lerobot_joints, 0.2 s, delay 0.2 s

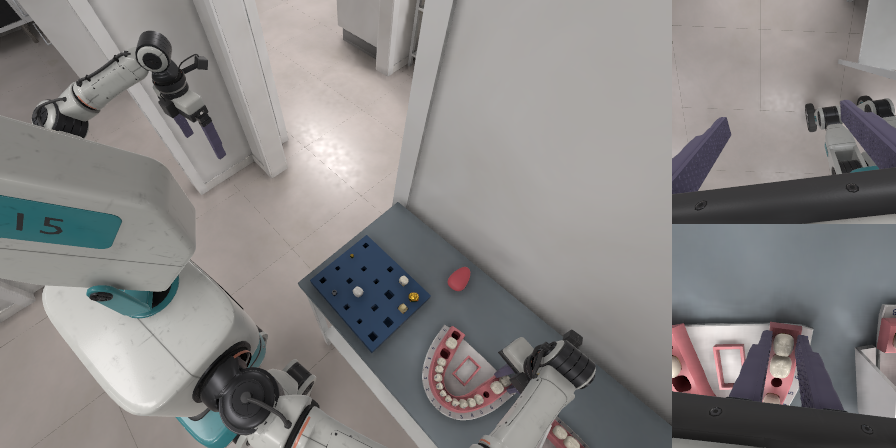R joints 86 80 -89 70 -89 87 10, 416 -615 909, 0 0 -100, -35 -94 0, 28. L joints 126 61 -96 101 113 -112 43, 400 330 1145, 0 0 -100, 0 -100 0, 128. Torso joints 364. Base. Camera 131 -388 1786, 37 35 -86, 62 -78 -5
{"right_j1.pos": 85.9, "right_j2.pos": 79.9, "right_j3.pos": -88.9, "right_j4.pos": 69.7, "right_j5.pos": -89.4, "right_j6.pos": 87.0, "right_j7.pos": 10.1, "right_grip.pos": 22, "left_j1.pos": 125.9, "left_j2.pos": 61.3, "left_j3.pos": -95.5, "left_j4.pos": 100.5, "left_j5.pos": 112.6, "left_j6.pos": -112.0, "left_j7.pos": 42.8, "left_grip.pos": 100, "t1.pos": 363.6, "forward.pos": 0.0, "left.pos": 0.0, "turn_left.pos": 0.0}

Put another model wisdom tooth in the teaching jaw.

{"right_j1.pos": 87.6, "right_j2.pos": 80.0, "right_j3.pos": -87.6, "right_j4.pos": 69.9, "right_j5.pos": -90.1, "right_j6.pos": 89.8, "right_j7.pos": 9.2, "right_grip.pos": 22, "left_j1.pos": 125.9, "left_j2.pos": 61.4, "left_j3.pos": -95.5, "left_j4.pos": 100.6, "left_j5.pos": 112.6, "left_j6.pos": -112.0, "left_j7.pos": 42.8, "left_grip.pos": 100, "t1.pos": 363.7, "forward.pos": -0.2, "left.pos": 0.0, "turn_left.pos": 0.0}
